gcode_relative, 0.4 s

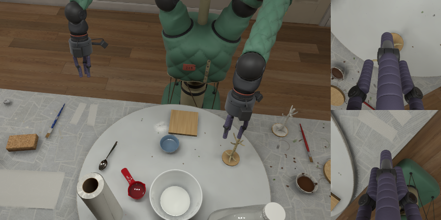R 460 -473 167, 31 1 -95, -34 -93 -12, 22. L 703 110 210, 30 -3 -95, -33 -94 -7, 42. Camera 1191 -59 966, -59 -6 -81, -12 99 1

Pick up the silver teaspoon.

T1 G91 G1 X70.9 Y23.8 Z-19.2 A6.6 B-8.5 C-12.6 S17.9
T2 G91 G1 X46.0 Y-17.4 Z-4.9 A1.7 B-10.5 C-11.8 S41.9
